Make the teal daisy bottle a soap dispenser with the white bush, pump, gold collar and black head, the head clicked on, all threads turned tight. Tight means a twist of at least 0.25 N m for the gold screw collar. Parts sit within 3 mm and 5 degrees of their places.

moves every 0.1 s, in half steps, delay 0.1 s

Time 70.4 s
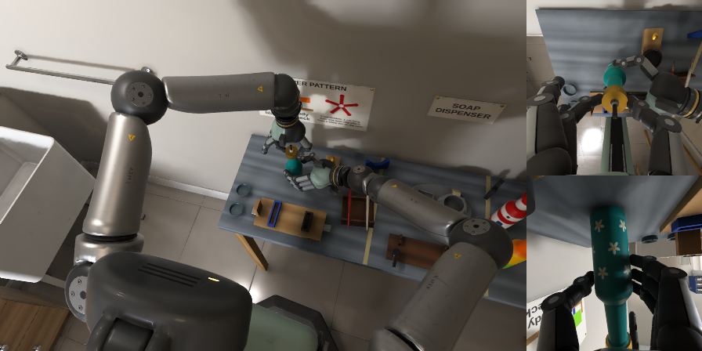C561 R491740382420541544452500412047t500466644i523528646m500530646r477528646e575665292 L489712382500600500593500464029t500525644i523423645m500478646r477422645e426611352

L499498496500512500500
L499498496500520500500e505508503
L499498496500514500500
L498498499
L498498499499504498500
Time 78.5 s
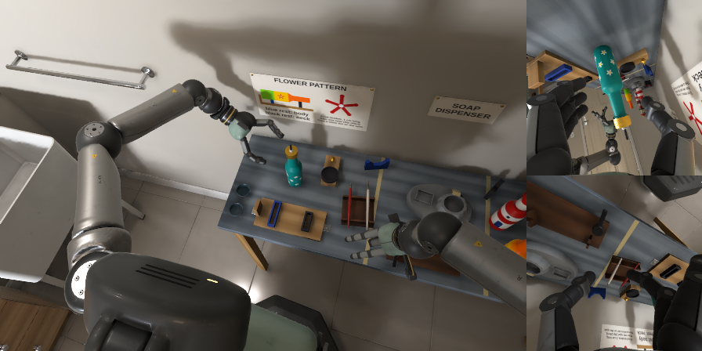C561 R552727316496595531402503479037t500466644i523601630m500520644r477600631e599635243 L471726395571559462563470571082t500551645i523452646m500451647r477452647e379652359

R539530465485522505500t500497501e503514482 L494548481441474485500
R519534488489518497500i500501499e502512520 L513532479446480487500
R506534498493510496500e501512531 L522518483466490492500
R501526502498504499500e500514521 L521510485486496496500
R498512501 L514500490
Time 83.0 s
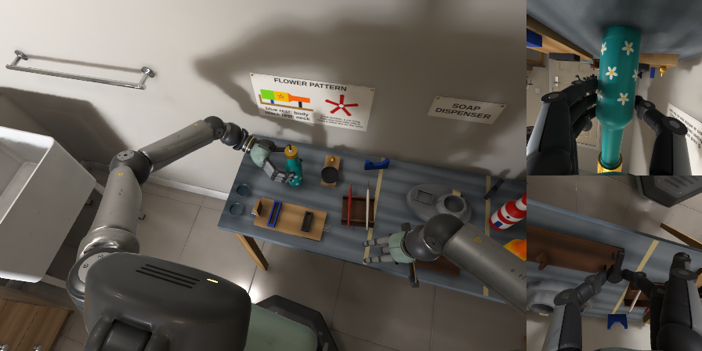C561 R559744314499598521400500496018t500482645i523588641m500518646r477584642e600643245 L489739382584532455547500588047t500535645i523471646m500470646r477473646e385679355

R498496499t500514495i500502499m500479492
R493476504t500523489i500503498m500467482r500501500
R485452513501498502500t500529484m500458473r500501500
R464432532502496501500t500529484i500501499m500458473r500499500
R444422549m500457473r500497501e481452567
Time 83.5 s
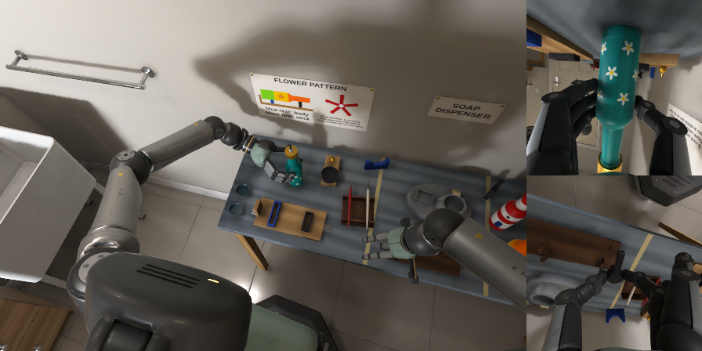C561 R557737316498598521400500495017t500483644i523590640m500517646r477581644e600641245 L489739382584532455547500588047t500535645i523471646m500470646r477473646e385679355

R432420558504496499500i500499500e472446580
R429420563504496499500i500496502e464448582
R428424566i500495503e460446581
R427426568502498501500i500494503
R426432571501498502500
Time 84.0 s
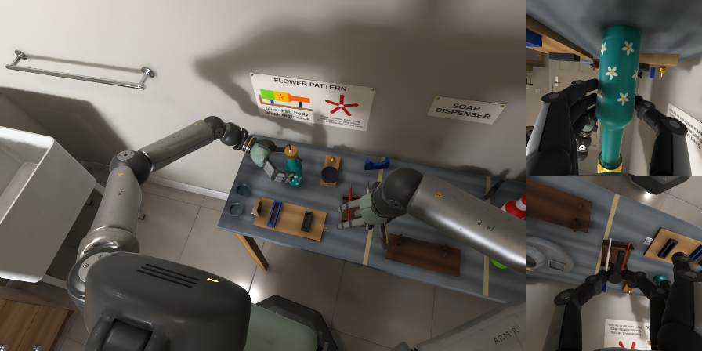C561 R538716333498597524400500492017t500483644i523585642m500518646r477579645e592627265 L489739382584532455547500588047t500535645i523471646m500470646r477473646e384679356

R424436573499500502500i500496502
R423442578499502502500i500496502
R423444582499504502500e420464579
R425450582496504501500e409458572
R421450583497504503500e398454565
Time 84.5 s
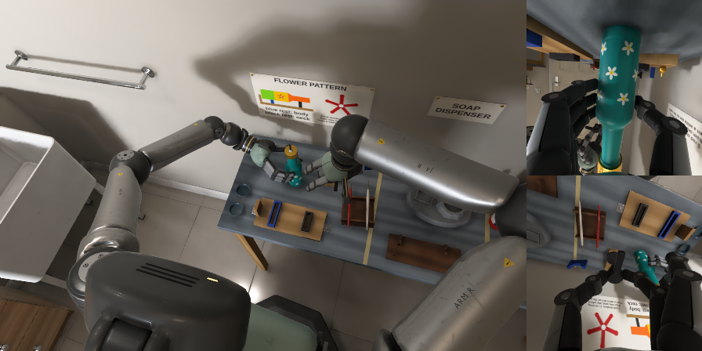C561 R517699355496598522400498493017t500483644i523579645m500518646r477578645e574616286 L489739382584532455547500588047t500535645i523471646m500470646r477473646e384679355

R421454583499504502500e395464559
R423454582498504501500
R424464573498502499500
R428474564497500497500e382492545
R443496547499500496500e399494531
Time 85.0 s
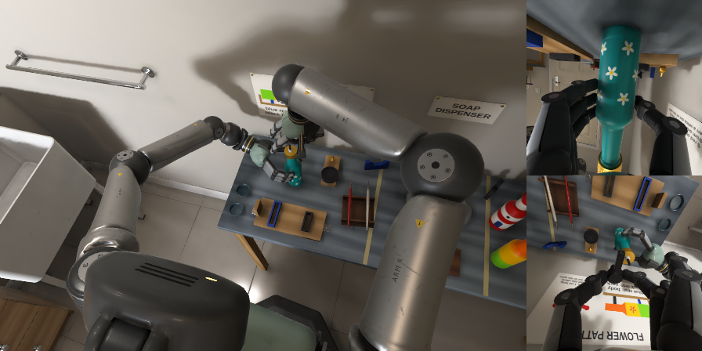C561 R495689377496598518400497496017t500483644i523579645m500518646r477578645e544608303 L489739383584532455547500588047t500535645i523471646m500470646r477473646e384679355

R465516528501500498500e437508521
R486526510
R501524502
R503514497
hold
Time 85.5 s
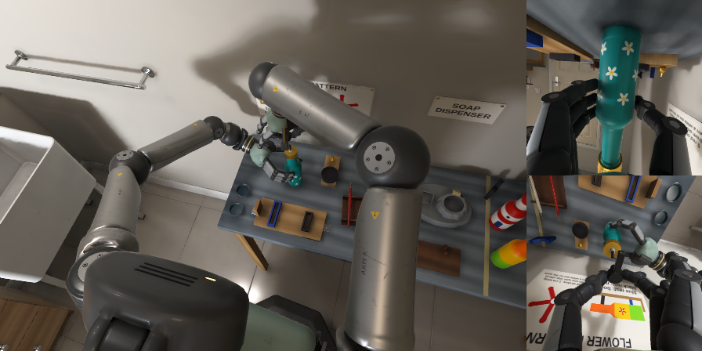C561 R488693383498599517400499496017t500483644i523579645m500518646r477578645e530609308 L489739382584532455547500588047t500535645i523471646m500470646r477473646e384679355

hold
hold
hold
hold
hold
hold
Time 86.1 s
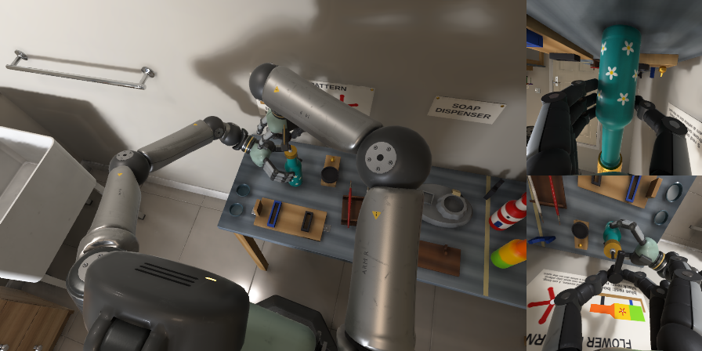C561 R488693383498598517400499496017t500483644i523579645m500518646r477578645e530609308 L489739382584532455547500588047t500535645i523471646m500470646r477473646e384679355

hold
R505500496
hold
R503498495
hold
hold
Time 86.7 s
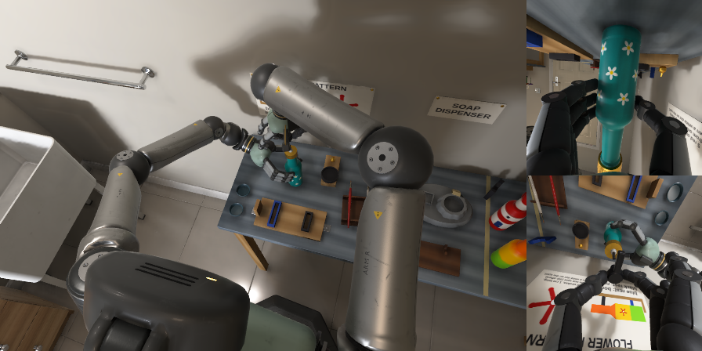C561 R489694383498598517400499496017t500483644i523579645m500518646r477578645e531609308 L489739382584532455547500588047t500535645i523471646m500470646r477473646e384679355

R503510495501500502500
R501520491501500504500
R501520491503500503500
R502512493503500503500
R501508496
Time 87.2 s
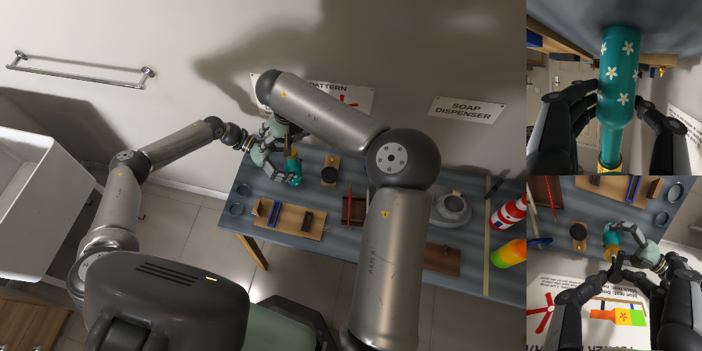C561 R489697382496598518400497496017t500483644i523579645m500518646r477578645e534611308 L489739383584532455547500588047t500535645i523471646m500470646r477473646e384679355

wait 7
Li500518495
hold
hold
R503500497
R503502497502500501500t500528486i500499500m500457472
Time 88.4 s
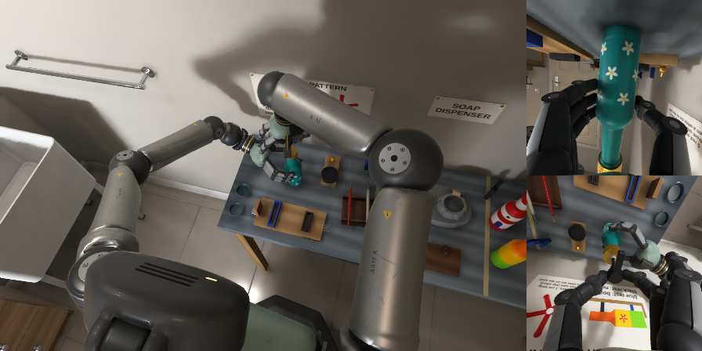C561 R489698382495598519400496496017t500483644i523579645m500518646r477578645e535612308 L489739382584532455547500588047t500535645i523471646m500470646r477473646e384679355

R503506497
R503508497
R501510498
R501508498
R501506496
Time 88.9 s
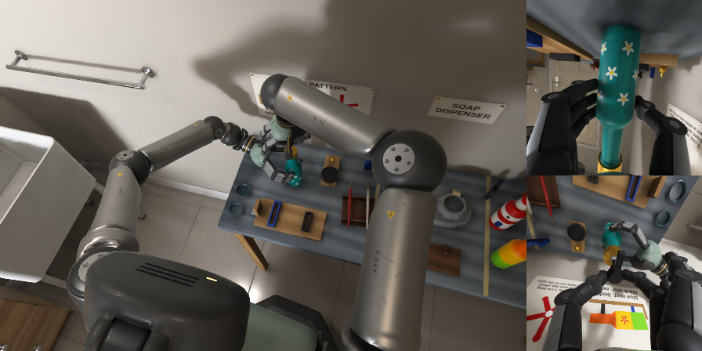C561 R489700382495598520400496496017t500483644i523578645m500517646r477578645e536613308 L489739382584532455547500588047t500535645i523471646m500470646r477473646e384679355

hold
hold
R501510498t500532481m500452464
R501516498t500540473m500445450
R501522496t500541471m500444448
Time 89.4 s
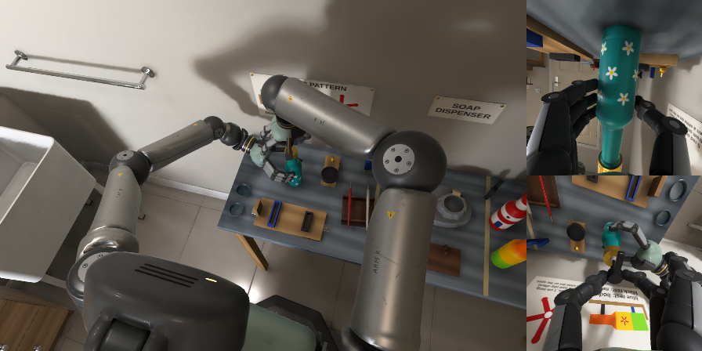C561 R489701382495598520400496496016t500483644i523578645m500517645r477578645e536613309 L489739382584532455547500588047t500535645i523471646m500470646r477473646e384679356

R501522496
R501526496t500540472
R501530496t500540471m500443450
R503534495m500443450
R501530496
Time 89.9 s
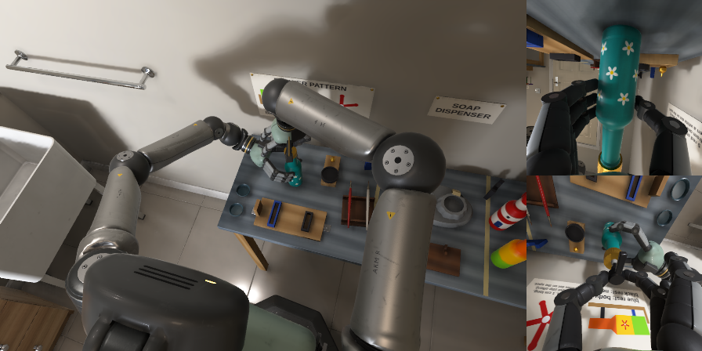C561 R489703382495598521400495496016t500486642i523578645m500519645r477578645e537615309 L488739382584532455547500588047t500535645i523471646m500470646r477473646e385679356

hold
hold
Rt500537474
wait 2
R500520494
R500512494
R501506496
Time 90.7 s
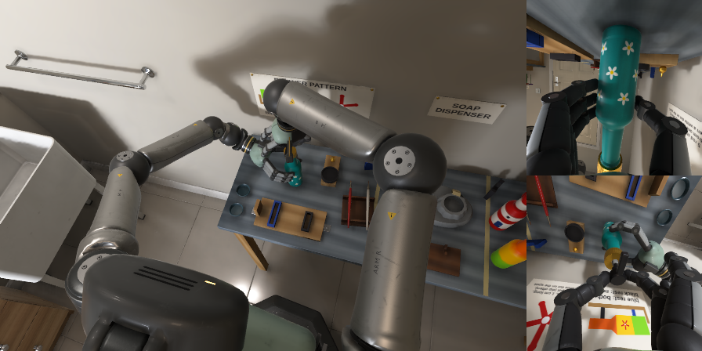C561 R489703382494598521400495496016t500487641i523578645m500520645r477578645e537615309 L488739382584532455547500588047t500535645i523471646m500470646r477473646e385679356

R501498496498500499500
R501496496
R499494496
hold
hold
